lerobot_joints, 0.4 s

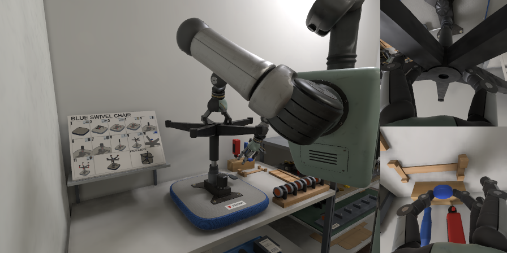R joints 91 70 -114 86 -47 -11 33, 593 -534 113, 38 -12 -92, 30 95 0, 33, tips 0 -27 145, 23 78 145, 0 24 147, -23 77 145. L joints 126 7 -105 94 -61 18 56, 550 -97 402, 27 -24 -93, 60 80 -2, 62, tips 0 42 145, 23 -78 145, 0 -37 147, -23 -88 141. Torso joints 628. Base. Camera -57 690 568, 69 -70 -17, -71 -70 -2
{"right_j1.pos": 91.1, "right_j2.pos": 69.7, "right_j3.pos": -114.3, "right_j4.pos": 86.4, "right_j5.pos": -47.0, "right_j6.pos": -11.5, "right_j7.pos": 33.0, "right_grip.pos": 26, "right_thumb_x.pos": 0.0, "right_thumb_y.pos": -26.9, "right_thumb_z.pos": 145.1, "right_index_x.pos": 23.0, "right_index_y.pos": 77.7, "right_index_z.pos": 144.9, "right_middle_x.pos": 0.0, "right_middle_y.pos": 23.6, "right_middle_z.pos": 146.6, "right_ring_x.pos": -23.0, "right_ring_y.pos": 77.2, "right_ring_z.pos": 144.9, "left_j1.pos": 125.5, "left_j2.pos": 7.0, "left_j3.pos": -105.1, "left_j4.pos": 94.1, "left_j5.pos": -61.5, "left_j6.pos": 17.9, "left_j7.pos": 56.5, "left_grip.pos": 49, "left_thumb_x.pos": 0.0, "left_thumb_y.pos": 42.4, "left_thumb_z.pos": 144.7, "left_index_x.pos": 23.0, "left_index_y.pos": -78.0, "left_index_z.pos": 145.3, "left_middle_x.pos": 0.0, "left_middle_y.pos": -37.4, "left_middle_z.pos": 147.4, "left_ring_x.pos": -23.0, "left_ring_y.pos": -88.1, "left_ring_z.pos": 140.6, "t1.pos": 627.5, "forward.pos": 0.0, "left.pos": 0.0, "turn_left.pos": 0.0}

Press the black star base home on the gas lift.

{"right_j1.pos": 91.0, "right_j2.pos": 69.6, "right_j3.pos": -114.3, "right_j4.pos": 86.3, "right_j5.pos": -46.9, "right_j6.pos": -11.4, "right_j7.pos": 32.9, "right_grip.pos": 14, "right_thumb_x.pos": 0.0, "right_thumb_y.pos": -16.8, "right_thumb_z.pos": 142.0, "right_index_x.pos": 23.0, "right_index_y.pos": 77.8, "right_index_z.pos": 144.8, "right_middle_x.pos": 0.0, "right_middle_y.pos": 7.3, "right_middle_z.pos": 141.6, "right_ring_x.pos": -23.0, "right_ring_y.pos": 77.3, "right_ring_z.pos": 144.9, "left_j1.pos": 125.8, "left_j2.pos": 7.1, "left_j3.pos": -105.0, "left_j4.pos": 94.3, "left_j5.pos": -61.6, "left_j6.pos": 18.1, "left_j7.pos": 56.4, "left_grip.pos": 52, "left_thumb_x.pos": 0.0, "left_thumb_y.pos": 44.3, "left_thumb_z.pos": 144.8, "left_index_x.pos": 23.0, "left_index_y.pos": -80.0, "left_index_z.pos": 144.3, "left_middle_x.pos": 0.0, "left_middle_y.pos": -39.4, "left_middle_z.pos": 146.4, "left_ring_x.pos": -23.0, "left_ring_y.pos": -88.5, "left_ring_z.pos": 139.9, "t1.pos": 627.7, "forward.pos": 0.0, "left.pos": 0.0, "turn_left.pos": 0.0}
